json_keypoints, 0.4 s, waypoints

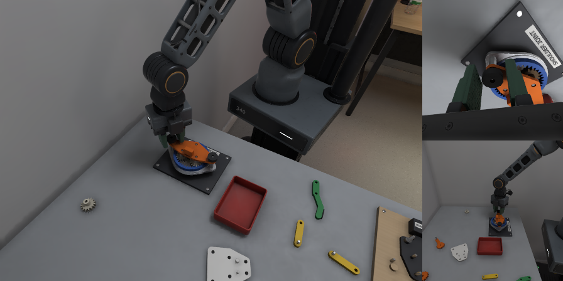R 464 -75 78, 0 0 -100, -93 37 0, 34. Base. Camera 758 279 566, -54 -41 -74, -65 76 5
{"arm": {"points": [464.1, -74.6, 198.1, 489.0, -85.0, 78.1, 439.1, -65.2, 78.0]}, "base": [0.0, 0.0, 0.000]}

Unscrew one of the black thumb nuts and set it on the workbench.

{"arm": {"points": [464.3, -74.8, 198.3, 471.3, -100.8, 78.3, 456.8, -49.1, 78.3]}, "base": [0.2, 0.0, 0.000]}
